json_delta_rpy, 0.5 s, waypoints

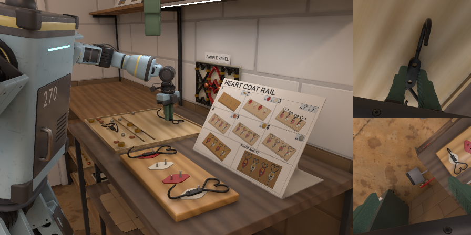R 380 -335 458, 0 0 -100, 0 100 0, 110. L 403 557 43, 1 0 -100, 70 71 1, 18. Base. Camera 398 -835 457, 3 96 -29, 100 -4 -2

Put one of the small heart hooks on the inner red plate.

{"right": {"position": {"x": -0.3, "y": -0.1, "z": 0.3}}, "left": {"position": {"x": 1.2, "y": -172.9, "z": 15.9}, "rotation": {"roll": -0.3, "pitch": 0.3, "yaw": 33.6}, "grip": 0.08}, "base": {"forward": -0.1, "left": -0.1, "turn_left": 0.0}}
